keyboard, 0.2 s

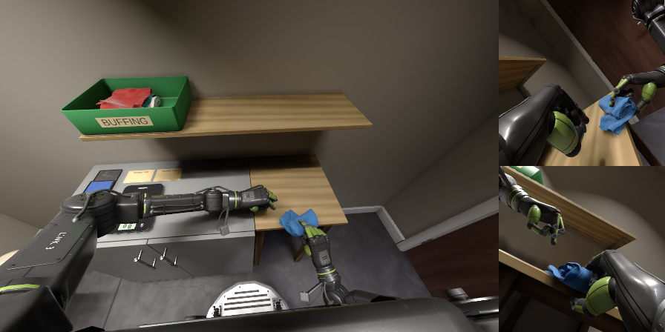R 195 635 246, -30 38 87, -3 -92 39, 23, tips 15 23 124, 15 78 126, 6 43 74, -10 40 66, -22 39 60. L 87 562 297, 66 75 10, -74 66 -10, 0, tips 21 -44 80, 17 -47 124, 6 -43 74, -10 -40 66, -22 -38 60. Base. Camera 1441, 0 74 67, 100 0 0

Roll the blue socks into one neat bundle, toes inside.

R> d1 r1 s1 i1 x5 thumb 0 2 0 index 0 -2 0
